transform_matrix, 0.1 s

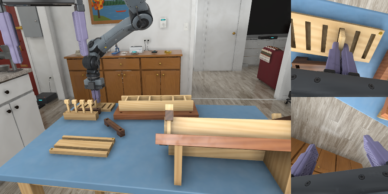R 317 46 1227, 0 0 -100, 0 100 0, 94. L -272 218 888, 0 0 -100, 59 81 0, 7. Base. Camera 680 42 1263, -83 41 -37, 46 89 -5
right matrix: -1.000 -0.001 0.000 0.317 -0.001 1.000 -0.001 0.046 0.000 -0.001 -1.000 1.227; gripper: 0.094
left matrix: -0.808 0.590 0.004 -0.272 0.590 0.808 -0.004 0.218 -0.005 -0.001 -1.000 0.888; gripper: 0.007
base: 0.000 0.000 0.000

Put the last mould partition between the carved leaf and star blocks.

right matrix: -1.000 -0.001 0.000 0.317 -0.001 1.000 0.000 0.046 0.000 0.000 -1.000 1.227
left matrix: -0.808 0.589 0.004 -0.268 0.589 0.808 -0.003 0.223 -0.004 0.000 -1.000 0.915; gripper: 0.000
